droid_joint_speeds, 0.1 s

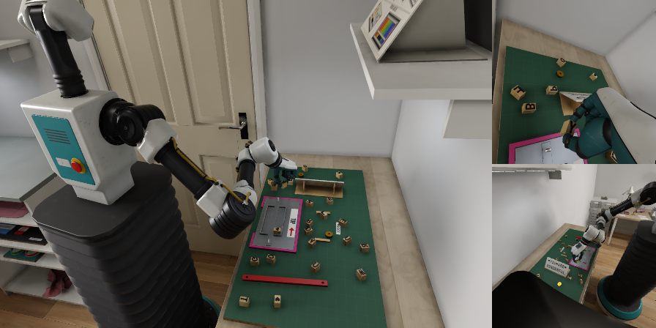R joints -16 50 117 18 -67 53, 390 -440 99, 1 1 -100, 89 -46 1, 9, tips 15 30 124, 16 64 125, 7 45 63, -10 43 56, -22 41 51. Torso joints 459. Base. Camera -534 -747 789, 76 38 -52, 40 -91 -9

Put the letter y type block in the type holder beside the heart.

[0.00, 0.00, 0.01, -0.01, -0.01, 0.00, 1.00, 0.000, 0.000, 0.000, 0.000, 0.000, 0.000, 0.000, 0.000, 0.000, 0.000, 0.000, 0.000, 0.000, 0.000, 0.000, 0.000, 0.000, 0.000, 0.00]
